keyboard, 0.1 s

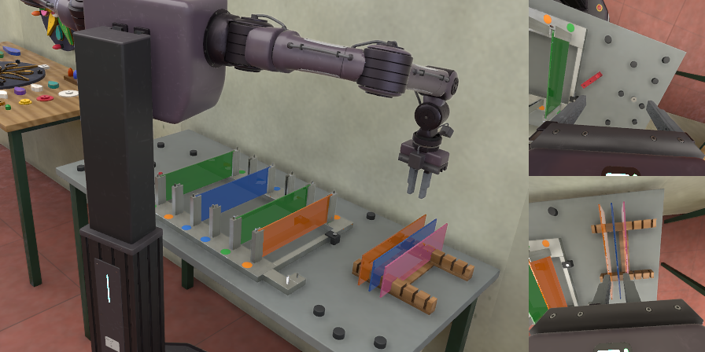R 423 647 1293, 0 100 0, 72 0 -69, 22. L -371 624 1785, 0 100 0, -86 0 51, 110. Base. Camera 891, 2 44 90, 100 -6 0

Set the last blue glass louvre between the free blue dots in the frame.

R> f12
